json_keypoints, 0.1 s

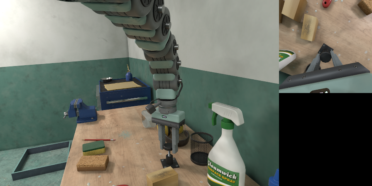R 494 413 71, 0 0 -100, -75 66 0, 41. Base. Camera 379 -201 434, 3 97 -23, 100 -5 -7
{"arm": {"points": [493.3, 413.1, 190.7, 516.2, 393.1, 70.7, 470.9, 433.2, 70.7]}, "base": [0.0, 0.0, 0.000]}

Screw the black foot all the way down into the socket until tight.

{"arm": {"points": [493.3, 413.1, 188.7, 506.4, 391.3, 68.7, 480.7, 435.0, 68.7]}}
